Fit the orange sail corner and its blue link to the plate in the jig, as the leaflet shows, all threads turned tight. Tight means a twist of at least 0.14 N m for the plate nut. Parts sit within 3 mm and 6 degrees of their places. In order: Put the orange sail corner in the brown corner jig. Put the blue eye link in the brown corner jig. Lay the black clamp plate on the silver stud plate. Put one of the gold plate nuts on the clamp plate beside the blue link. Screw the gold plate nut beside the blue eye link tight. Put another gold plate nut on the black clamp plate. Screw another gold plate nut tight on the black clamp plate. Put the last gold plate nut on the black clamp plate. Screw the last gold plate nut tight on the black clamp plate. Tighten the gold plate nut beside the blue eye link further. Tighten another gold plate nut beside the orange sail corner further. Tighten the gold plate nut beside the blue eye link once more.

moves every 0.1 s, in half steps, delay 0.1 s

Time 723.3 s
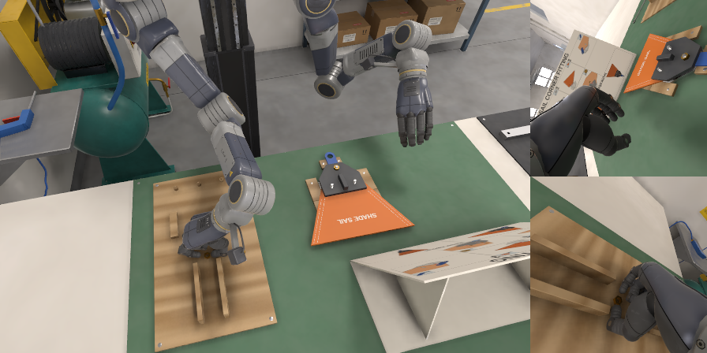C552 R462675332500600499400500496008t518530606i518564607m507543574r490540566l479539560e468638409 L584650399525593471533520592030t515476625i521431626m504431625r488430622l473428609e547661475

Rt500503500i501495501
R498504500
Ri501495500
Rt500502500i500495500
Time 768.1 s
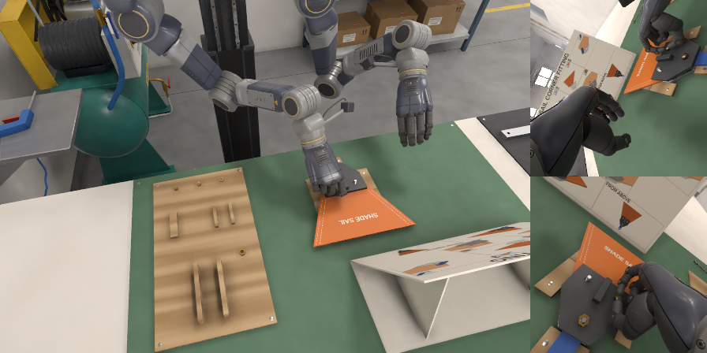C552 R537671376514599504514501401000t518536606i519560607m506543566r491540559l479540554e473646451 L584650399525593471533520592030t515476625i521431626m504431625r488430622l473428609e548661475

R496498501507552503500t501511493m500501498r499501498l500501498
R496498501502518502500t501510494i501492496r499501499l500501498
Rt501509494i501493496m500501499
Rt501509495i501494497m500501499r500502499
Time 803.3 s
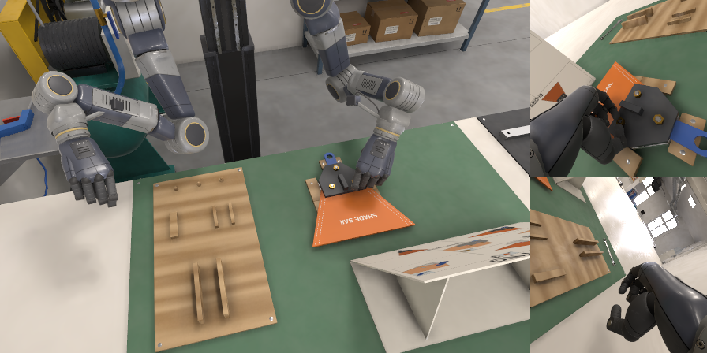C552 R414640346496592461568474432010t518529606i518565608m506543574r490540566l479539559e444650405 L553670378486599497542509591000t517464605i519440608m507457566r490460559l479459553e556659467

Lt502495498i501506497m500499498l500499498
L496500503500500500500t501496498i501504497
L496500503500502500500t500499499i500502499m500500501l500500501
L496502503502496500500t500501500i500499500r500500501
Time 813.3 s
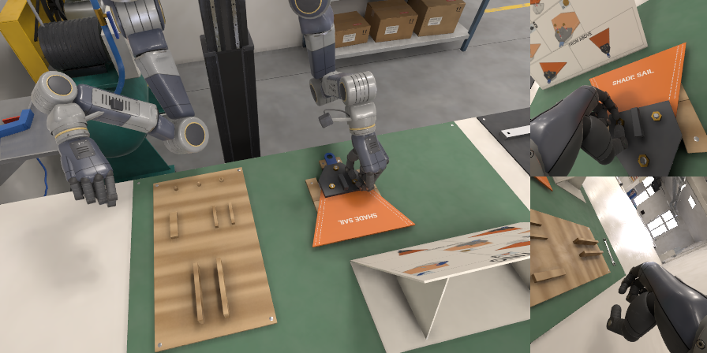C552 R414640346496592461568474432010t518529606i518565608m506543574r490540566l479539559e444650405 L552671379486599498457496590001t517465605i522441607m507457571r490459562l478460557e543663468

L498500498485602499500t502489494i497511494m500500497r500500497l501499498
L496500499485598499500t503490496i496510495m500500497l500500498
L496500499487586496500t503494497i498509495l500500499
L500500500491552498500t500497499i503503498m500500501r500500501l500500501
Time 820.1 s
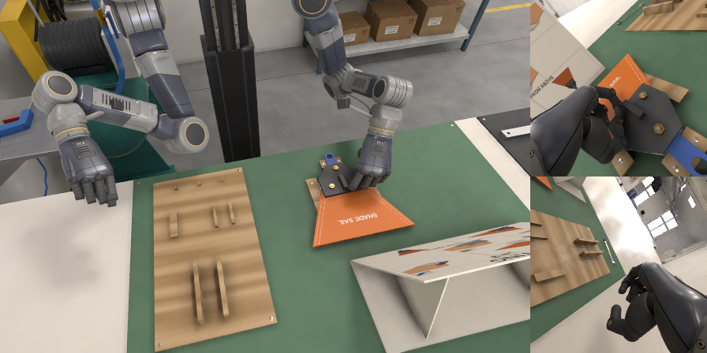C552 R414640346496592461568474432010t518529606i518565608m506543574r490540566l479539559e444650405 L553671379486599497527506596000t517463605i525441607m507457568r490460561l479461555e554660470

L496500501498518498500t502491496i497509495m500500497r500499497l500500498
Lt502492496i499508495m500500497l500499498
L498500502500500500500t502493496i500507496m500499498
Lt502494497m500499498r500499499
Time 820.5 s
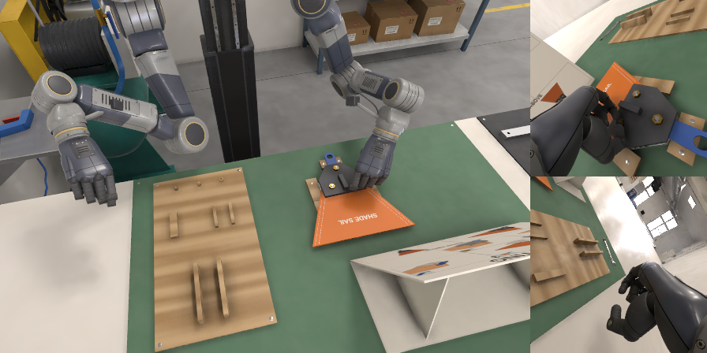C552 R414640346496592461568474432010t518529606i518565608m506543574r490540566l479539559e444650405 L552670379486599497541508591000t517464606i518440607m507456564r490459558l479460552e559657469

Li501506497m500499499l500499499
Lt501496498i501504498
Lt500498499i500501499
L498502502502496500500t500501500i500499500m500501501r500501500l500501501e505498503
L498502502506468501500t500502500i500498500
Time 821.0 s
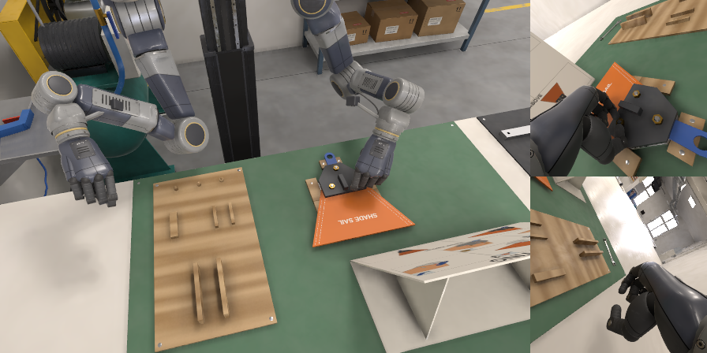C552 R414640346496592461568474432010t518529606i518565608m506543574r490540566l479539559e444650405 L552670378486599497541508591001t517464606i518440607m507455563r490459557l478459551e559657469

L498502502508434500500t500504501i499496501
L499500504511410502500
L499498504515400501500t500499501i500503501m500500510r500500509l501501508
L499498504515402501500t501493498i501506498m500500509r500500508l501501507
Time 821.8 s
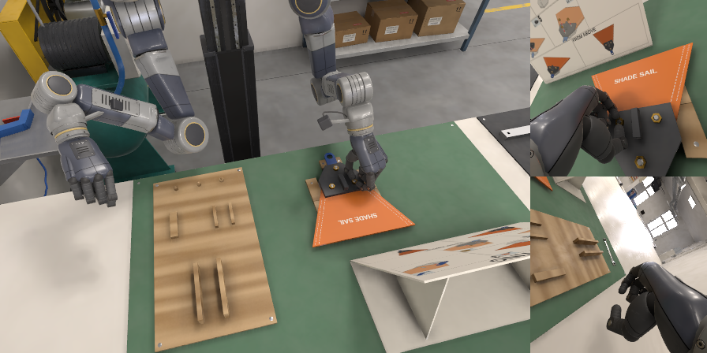C552 R414640346496592461568474432010t518529606i518565608m506543574r490540566l479539559e444650405 L552671379485599497442494581001t516464606i518441607m507457570r490460562l479461556e544663468

L502498498491568498500t503485491i503512493m500500497r500500497l500500498
L502500498487592496500t503487492i503511494l500500498
L499500496485604497500t503489493i502510494m500500497r500499497l500500498e559482511
L495498497485600497500t502491495i498509495m500500497l500499498
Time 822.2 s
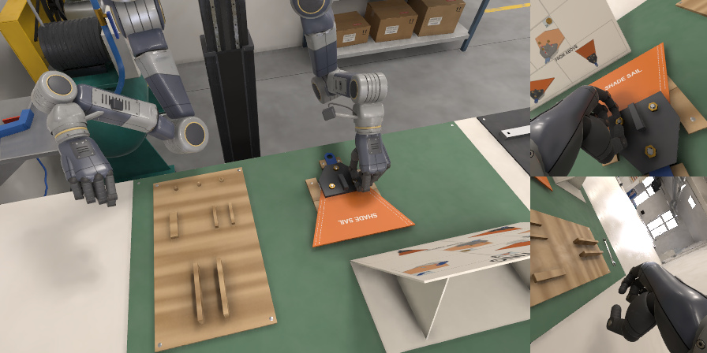C552 R414640346496592461568474432010t518529606i518565608m506543574r490540566l479539559e444650405 L552671379486599498491501600000t517463606i522440608m507457566r490460559l479460554e550661471

L496498499487586498500t502494497i499507496m500500498r500500499
L498498500492552500500t501497499i501502499m500500501r500501500l500500501
L498498500496514501500t499500500i503500500r500501501
L496498503504468501500t500502500i502498500
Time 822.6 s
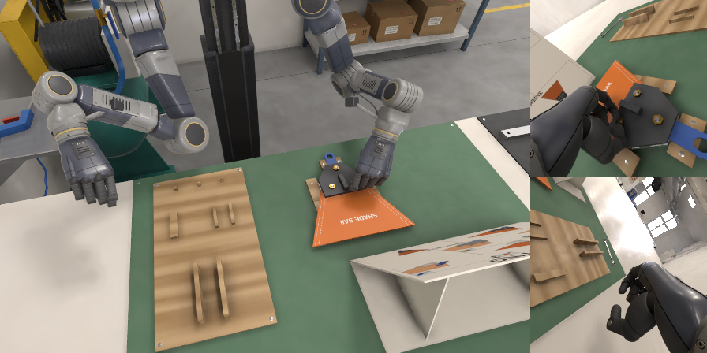C552 R414640346496592461568474432010t518529606i518565608m506543574r490540566l479539559e444650405 L552671378486599498542508591000t517464606i520440608m507457565r490460558l478460553e560657470

L497500505511432502500t500503501i501496500r500500501
L497500505513410502500t500503501i501497500
L499498504513400502500t501499500i498500500m500500508r500500507l501501506e441520499
L501498504513402502500t501497499i496502499
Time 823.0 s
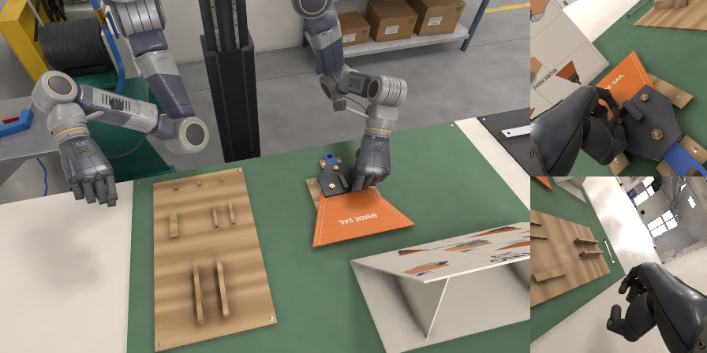C552 R414640346496592461568474432010t518529606i518565608m506543574r490540566l479539559e444650405 L552671379485599498490501600005t516467606i522437608m507457566r490460559l478460554e546662471

L501498504512414500500t502490495i498509496m500500505r500499504l500500503
L500498502506444501500t503483491i501514492m500500498r500499498l500499498
L502498500502482500500t503482489i503515491l501500497
L502498500498528498500t503482490i503514492m500500497r500500497l501499497
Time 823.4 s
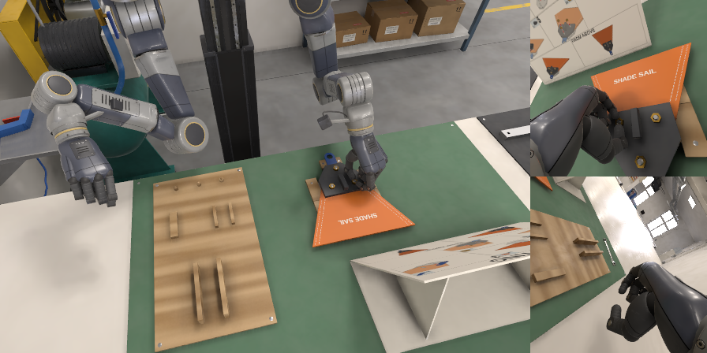C552 R414640346496592461568474432010t518529606i518565608m506543574r490540566l479539559e444650405 L552671379485599497443494582001t517465606i519441606m507457572r490459564l479461558e545663468

L502500498491568498500t503483491i503513493m500500497r500500497l501499498
L502500498487592496500t503485491m500500497l500500498e526492519
L500500498485602497500t502486492i502511493m500500497r499500497l500500498
L497500496485600499500t503488493i496510494m500500497l500500498
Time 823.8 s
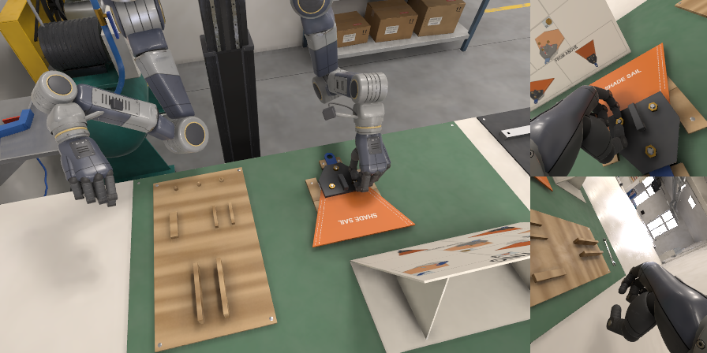C552 R414640346496592461568474432010t518529606i518565608m506543574r490540566l479539559e444650405 L553671379486599498492501600000t516463606i526441607m507457568r491459560l479460555e551661471

L496500499485586499500t502492496i495509495r500500498
L500500500489552498500t501497499i502503499m500500501r500500501l500500501
L500500500498514498500t500501500i506501500e518490499
L498502502504470501500t500502500i506499500
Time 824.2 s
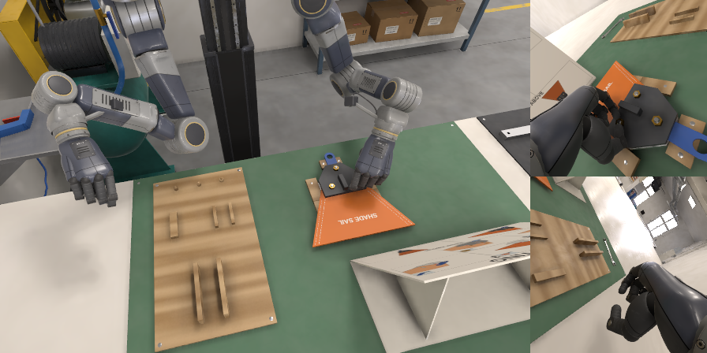C552 R414640346496592461568474432010t518529606i518565608m506543574r490540566l479539559e444650405 L552671379486599497541508591000t516464606i520440607m507457565r490459558l479460553e560657470

L495502505511434502500t499504501i503497500r500500501
L493500507513412502500i502496500
L497498505513400502500t501500501i498498501m499500507r500500506l500501505
L499498504513402502500t502500500i493503501
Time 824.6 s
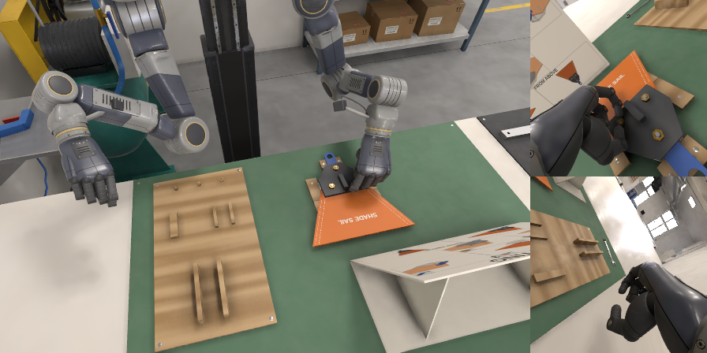C552 R414640346496592461568474432010t518529606i518565608m506543574r490540566l479539559e444650405 L552671379486599498490501600005t516467606i526438607m507457567r490460560l478460555e546662471

L501498504513412502500i492503501e498502478
L502498502508444500500t501499499i494500499m500499502
L502498502502482500500t501492497i499504497m500500499r500500499l501500499
L500500502496530499500t501487494i501509495m500500497r500500497l501500497
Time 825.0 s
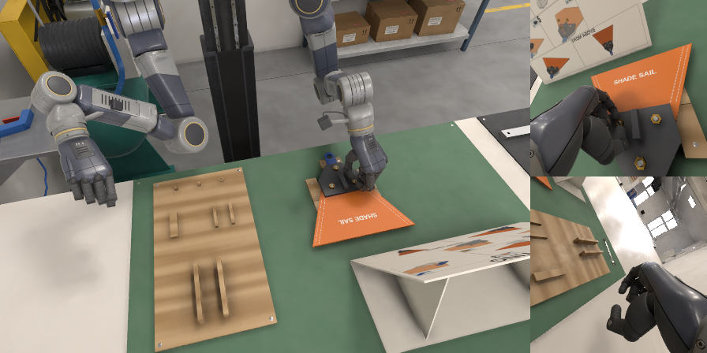C552 R414640346496592461568474432010t518529606i518565608m506543574r490540566l479539559e444650405 L552671379486599497443494582004t518467606i518440608m506457574r490460566l478461559e546662468

L500500500491568498500t502484492i503512494
L502500500487590496500t501486493i502510495m500500497r500500497e528492519
L500500498485600497500i502511494m500500497r500500497l501499497
L500500498485598499500m501500497
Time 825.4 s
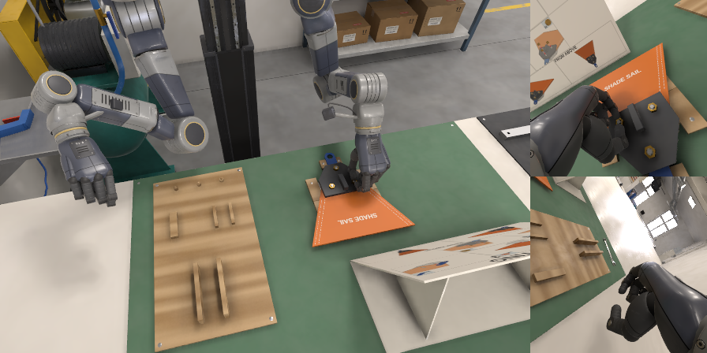C552 R414640346496592461568473432010t518529606i518565608m506543574r490540566l479539559e444650405 L552671379486599498482500598000t518464606i520440607m506457571r490460563l479461557e548662471

L500500498487586498500t501491495i501509495m500500498
L500500498491552498500t501497498i501503498m500500501r500500501l500501501
L500500500498514500500t500501500i501500500r500500502
L498500502504470501500t500503501i501498500m500500502
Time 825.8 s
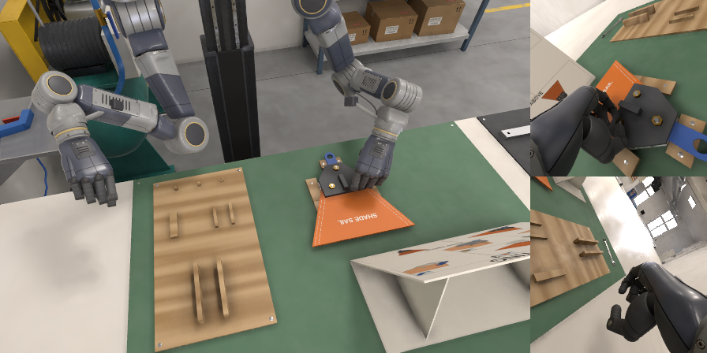C552 R414640346496592461568474432010t518529606i518565608m506543574r490540566l479539559e444650405 L552671379486599498541508591001t519464606i519440607m506457569r490460561l479461555e561656470

L499500504509432502500t499503500i500497500l500500501
L499500504513410502500i500497500
L499500504515400501500t499499500i499503500m500500504r500500504l500500504e442520495
L497498505513402502500t500494498i499506498m500500503r500500503l500500502
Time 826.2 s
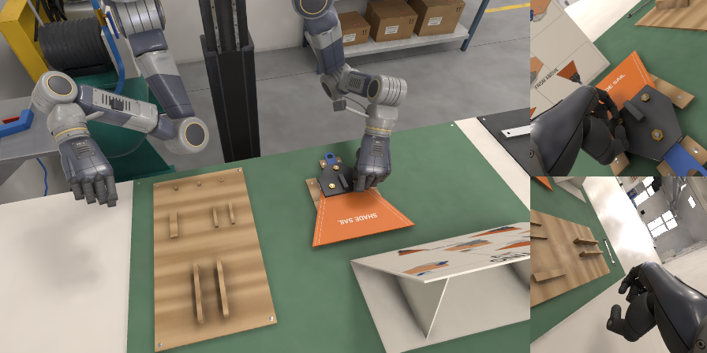C552 R414640346496592461568474432010t518529606i518565608m506543574r490540566l479539559e444650405 L552671379486599498499502600004t518467606i519437607m506457570r490460562l479461556e550661471

L498498502511414502500t501487494i501512494m500499500r500499500l500499500
L500498502506446501500t502486493i502511494m500500497r500500497l501500497
L500500500502484500500m500500497l501499497
L500500500498530498500t503485492i502511494m500500497r500500497
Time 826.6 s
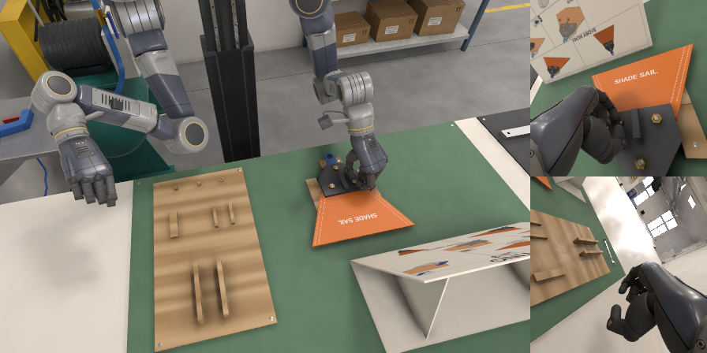C552 R414640346496592461568474432010t518529606i518565608m506543574r490540566l479539559e444650405 L552671379485599496442495581001t517465606i518441607m506456571r490459563l479461557e545662468

L500500498493568497500m500500497r500500497l500500498e512496520
L499500496489592496500t502488493i502510494m500500497l500500498
L499500496485602497500t502489494i502509495m500500497r499500497l500500498
L498500498485600497500t501491495i501508496m500500497l500499498
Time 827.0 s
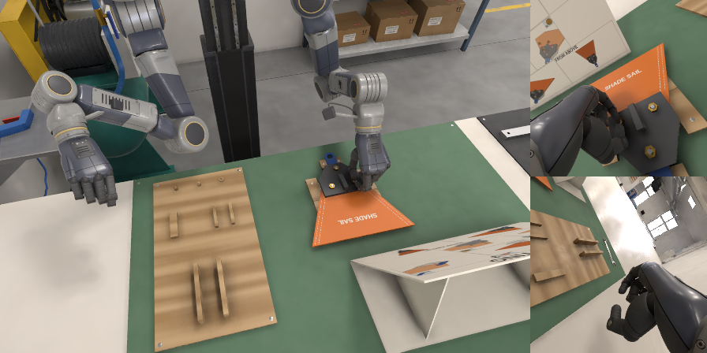C552 R414640346496592461568474432010t518529606i518565608m506543574r490540566l479539559e444650405 L552671379486599498491501600000t518464606i518441607m506457567r491460560l479460554e551660471

L498500498487586498500t501494497i501505497r500500498e576468494
L498500498492552500500t500498499i500502499m500500501r500500501l501500500
L496500501498514500500t500501500i500499500m500500502r501500502l500501501
L496500503504470501500t500502500i500498500
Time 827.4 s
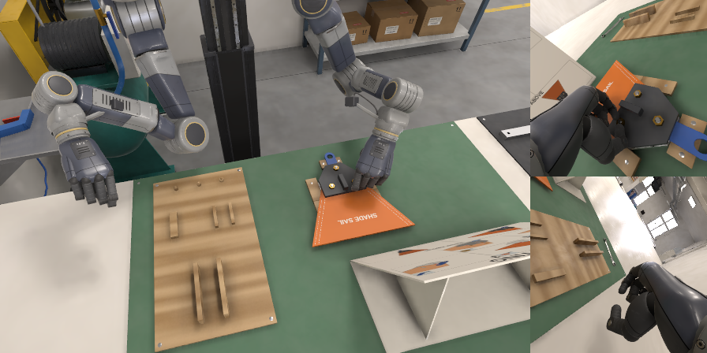C552 R414640346496592461568474432010t518529606i518565608m506543574r490540566l479539559e444650405 L552671378486599498541508591001t518464606i518441607m506457565r490460558l479460553e562656470

L497502505510434500500t500504501i500496500
L499500504513410502500
L501498504513400502500t500498501i500503501m500500508r499500506l501500506
L499498504513402502500t501493497i501506498m500500506r499500505l501500505e462512485
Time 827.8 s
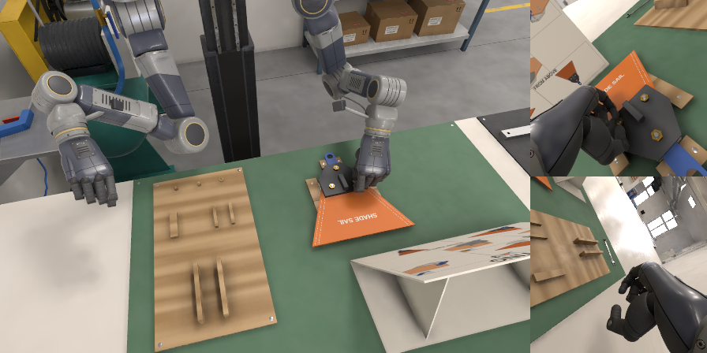C552 R414640346496592461568474432010t518529606i518565608m506543574r490540566l479539559e444650405 L552671379486599498499502600006t518468606i518437607m506456567r491460560l478461554e551660472

L499498504513414502500t501486493i502513494m500500502r499499502l500500502
L500498502506446501500t502481488i503516489m500500497r500500497l500500498
L500498502502484500500t503484491i503514491r500500497
L502500500498528498500i502513493m500500497r500500497l501499498
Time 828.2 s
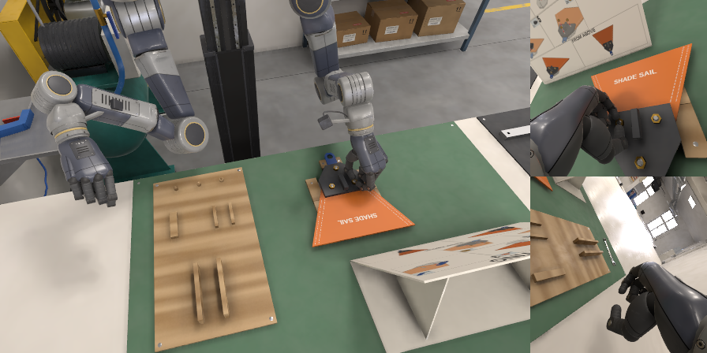C552 R414640346496592461568474432010t518529606i518565608m506543574r490540566l479539559e444650405 L552671379485599497443494582001t516465606i519441607m506457571r490459563l479461557e546662468

L502500500491568498500t503487493i502511494m500500497r500500497l501499498
L502500498487592496500t502491495i501507496m500500497l501499498e530490521
L500500498485602497500m500500497r500499497l500500498
L498500498485598497500t502492496m500500497l500500498
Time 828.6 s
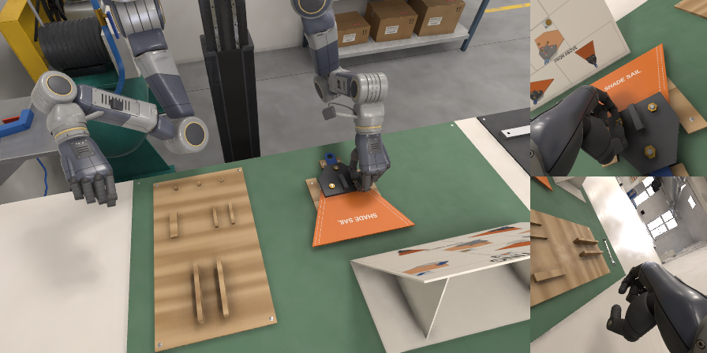C552 R414640346496592461568474432010t518529606i518565608m506543574r490540566l479539559e444650405 L552671379486599498492501600001t517464606i519441607m506457567r490460560l479460554e552660472

L500500498487584498500i501507496r500499497l500500498
L498498500492550500500t502493497i501506496m500499498l500499498
L498498500496518501500t501494497i501505497r500499498
hold
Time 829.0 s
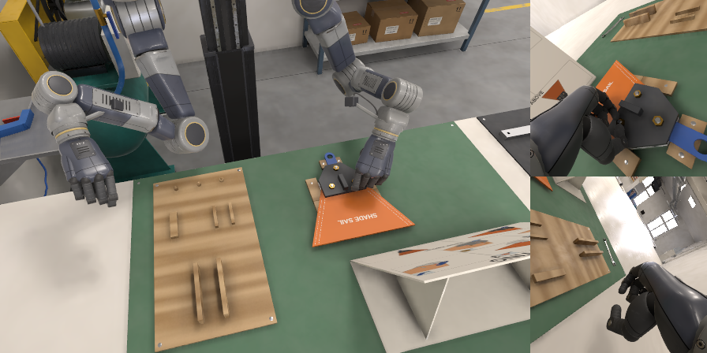C552 R414640346496592461568474432010t518529606i518565608m506543574r490540566l479539559e444650405 L552671378486599497541508591001t518464606i518441607m506456564r490459557l479459551e562656470

Lt501494498m500499499r499499499l500499500
Lt501496498i501504498
Lt500499499i500501499r500500501
L496500503502496498500t500501500i500499500m500501501r501500500l500501500
L498500502506468499500t500502500i500498500e479510508
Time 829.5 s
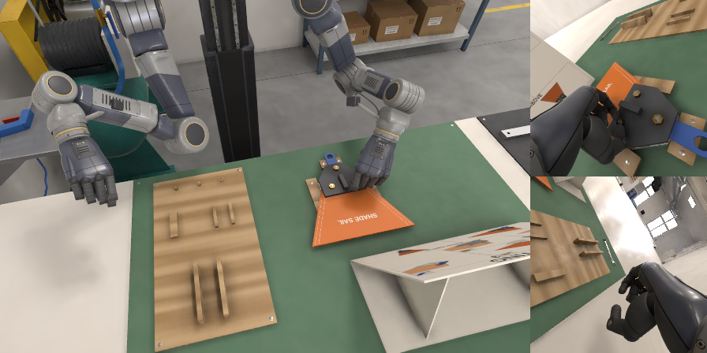C552 R414640346496592461568474432010t518529606i518565608m506543574r490540566l479539559e444650405 L552671378485599497541509591002t518465606i518441607m506455563r490458556l478458551e562656470

L499500504509434502500t500504501i499496500
L499500504511410502500
L499498504515400501500t500497501i500504501m500500511r499502510l501502509
L499498504515402501500i500504501e468512482
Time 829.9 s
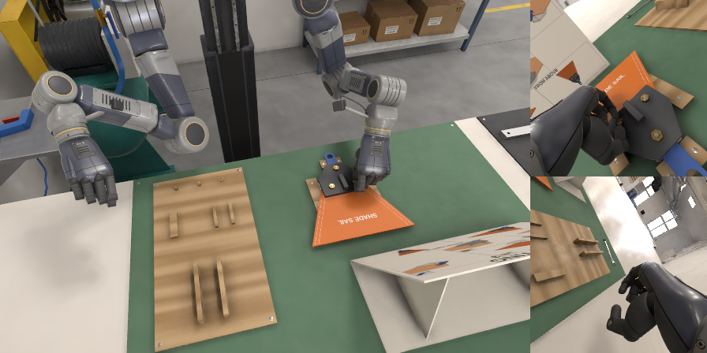C552 R414640346496592461568474432010t518529606i518565608m506543574r490540566l479539559e444650405 L552671379486599497489501599006t517468606i518437607m506456564r491458556l478459551e548661471

L501498504511414502500i500504501l501501507
L500500502506448501500t501498498i501503498m500500502
L500500502502484500500t502491494i502509494m500500498r500500498l500499498
L502500500498530498500t501494496i501506496m500500497r500500497
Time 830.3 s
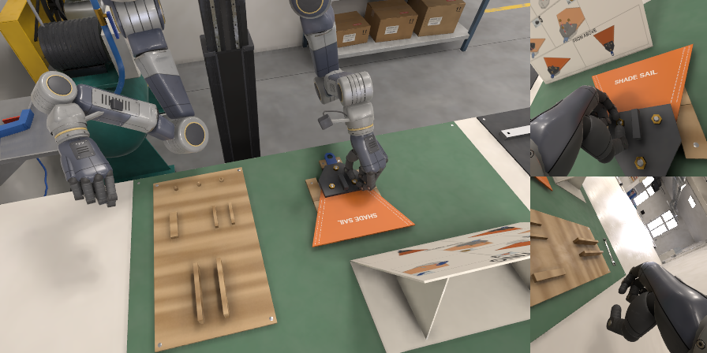C552 R414640346496592461568474432010t518529606i518565608m506543574r490540566l479539559e444650405 L552671379485599496442494581001t517466607i518441608m506457574r490460566l479461560e546662468

L500500500493568497500i501505498m500500497l500500497e512498520
L500500500487592496500m500500497r500499498l500500498
L500500498485602497500t501493497i501506497r500499498
L498500498485598497500t501492497i501507497m500500498r500499498l500499498e576468504
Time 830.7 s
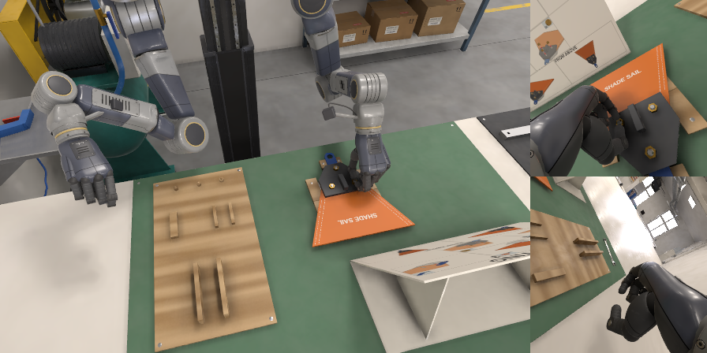C552 R414640346496592461568474432010t518529606i518565608m506543574r490540566l479539559e444650405 L552671379486599498492501600001t517465606i519441607m507456570r490459563l478461556e553660472

L498500500487584498500t501494497i501506497l500500499
L498500500492552500500t500498499i500502499m500500501r500500501l501500500
L498500500498514500500t500501500i501500500m500500501l500501501
L498502502504470501500t499503501i500498500
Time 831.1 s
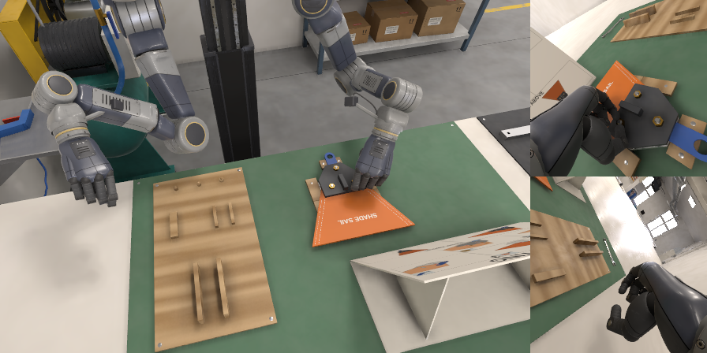C552 R414640346496592461568474432010t518529606i518565608m506543574r490540566l479539559e444650405 L552671378486599497541508591001t518465606i518441608m507456569r490459561l478460555e563655471

L499502504511434502500t499504500i500496500
L499500506513410502500t500504501
L499498504515400501500t500496500i500504500m500500505r500501504l501500503
L499498504513402502500t501491497i501508497m500500503r500501502l501500502
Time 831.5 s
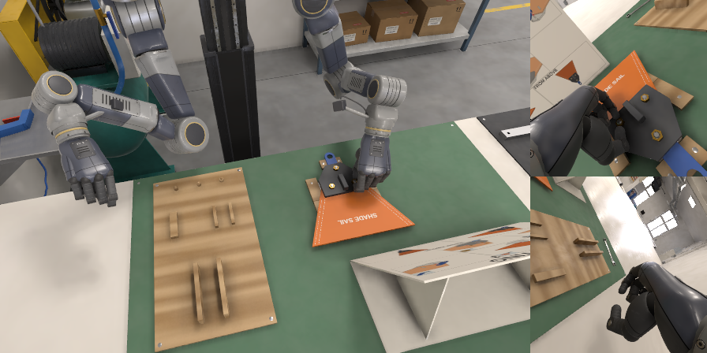C552 R414640346496592461568474432010t518529606i518565608m506543574r490540566l479539559e444650405 L552671379485599498489501599007t517469606i518438608m507456570r490459563l478461556e549661471

L499498504510414500500t500497500i500503500m500500504r500501503l501500503e491504475
L500498502506448501500t501498498i501503498m500500501
L500500500502486500500t502490495i502511494m500500498r500500498l500500499
L500500500498530498500t502488493i502512493l500500497
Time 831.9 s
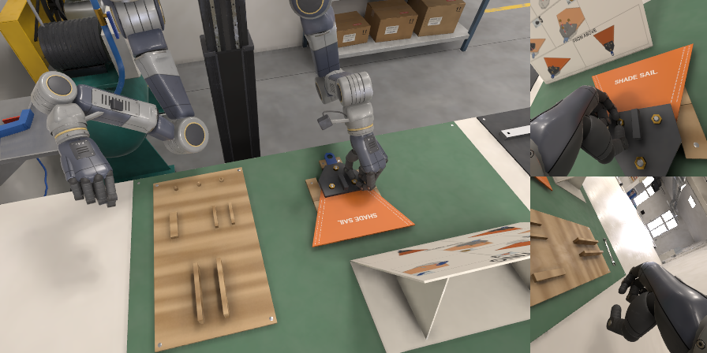C552 R414640346496592461568474432010t518529606i518565608m506543574r490540566l479539559e444650405 L552671379485599496442495582002t517466606i519442607m507457574r490460566l479461559e547662468

L500500500493568497500t502486493m500500497r500500497
L500502500489590496500i503513493m500500497r500500497l501499497
L498502500485600497500t502485493m500500497r500500497e556478516
L498502500485600499500t501485492i503514492m500500497l501499498
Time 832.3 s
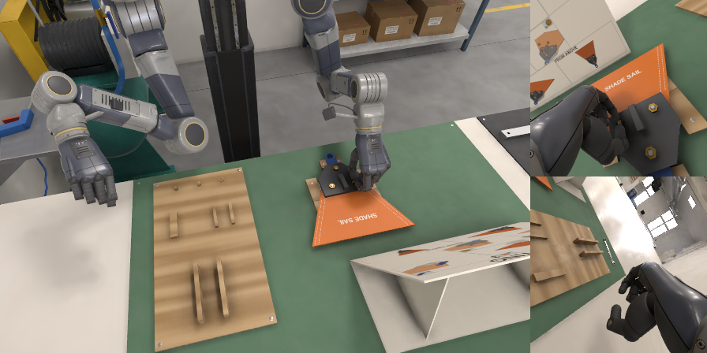C552 R414640346496592461568474432010t518529606i518565608m506543574r490540566l479539559e444650405 L552671379486599498491501600002t519466606i518441608m507457570r490460562l479460556e554660472

L496502501487588498500t500488494i502511494
L494500501492554500500t499497498i501504498m500500501r500500501l500501500
L494500503498516500500t499502500i500500499l500500501
L493502505504470501500t500504500i500498500l500500501
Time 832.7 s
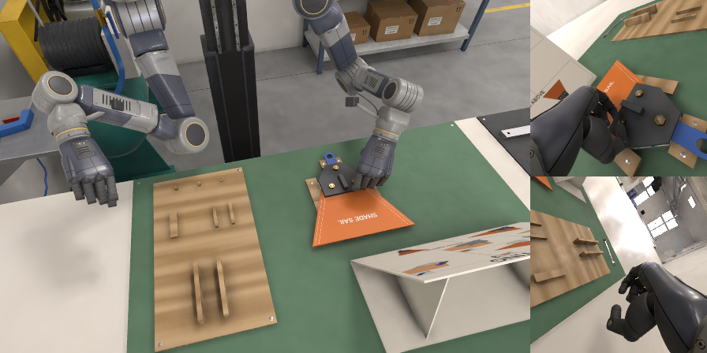C552 R414640346496592461568474432010t518529606i518565608m506543574r490540566l479539559e444650405 L553671378486599497540508591001t519465606i518441608m507457568r490460561l479460554e563655471

L495502505510434500500t500505502i499496500
L497500505513410502500t500505500
L499498504515400501500t499497500i500501500m499500505r500500504l500501504
L499498504515404501500t499495500i500501500e464512482
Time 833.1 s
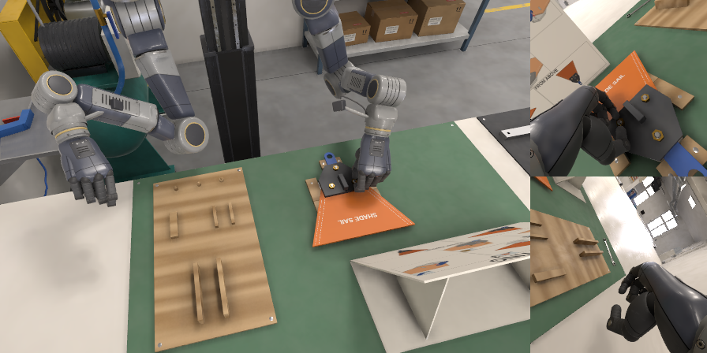C552 R414640346496592461568474432010t518529606i518565608m506543574r490540566l479539559e444650405 L552671379486599498489501599007t519470606i518438608m507457570r490460562l479460555e549661472

L501498504511414502500t499496500
L500498502506446501500i500499500
L498500500502484500500t500498498i501505498m500500499
L500500500498530498500i501505498m500500498r500499499l500500499
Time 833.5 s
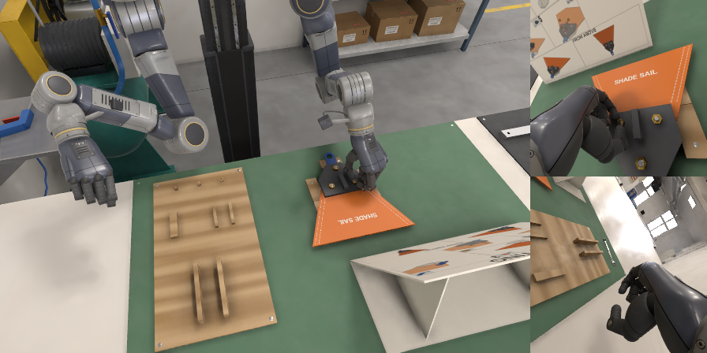C552 R414640346496592461568474432010t518529606i518565608m506543574r490540566l479539559e444650405 L552671379486599497442494581004t517466607i518438608m506457574r490460566l479461559e547662468

L500500500491568498500r500499498l500499498e510498522
L502500500487590496500t500497499i500503499m500500498
L500500500485600497500r500500498
L500500498485600499500t500496499i501504499
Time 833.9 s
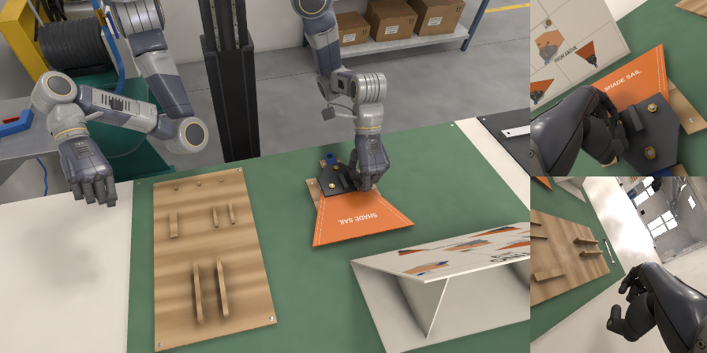C552 R414640346496592461568474432010t518529606i518565608m506543574r490540566l479539559e444650405 L552671379486599498482500598002t518466606i518441607m506457572r490459564l478460558e550661472

L498500498487588498500t500497499i501503499e576462494
L496500501492552500500t500499499i500501499
L496500503496518501500t500501500i499499500r500500501
Lt500503501i499498500
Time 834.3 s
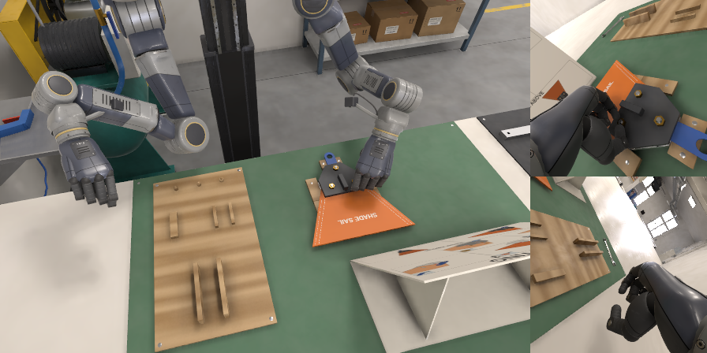C552 R414640346496592461568474432010t518529606i518565608m506543574r490540566l479539559e444650405 L552671378486599497540508591001t518465606i519441607m506457571r490459563l478460557e564654472

Lt500505501i499496500
hold
L500498502i500496500m500500501l500500501
Lt500501500i500498500
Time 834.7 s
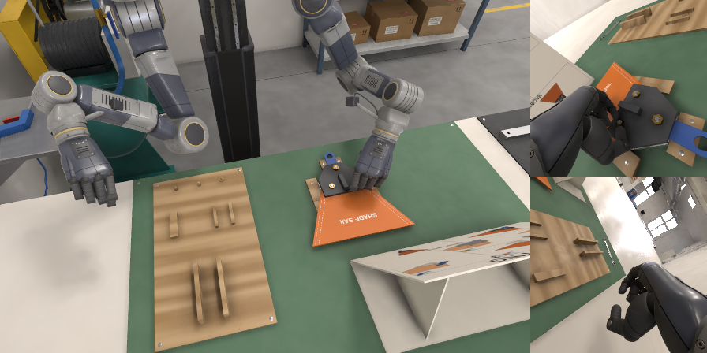C552 R414640346496592461568474432010t518529606i518565608m506543574r490540566l479539559e444650405 L552671378486599497542508591007t518469606i518438607m506457571r490459564l478460557e564655472

hold
Lm500500501r500500501
Lt500501500m500500502l501501501
Li500499500r500500502
hold
L498500502502494500500t500499500i499500500
L499500504506466501500t500499500i500501500
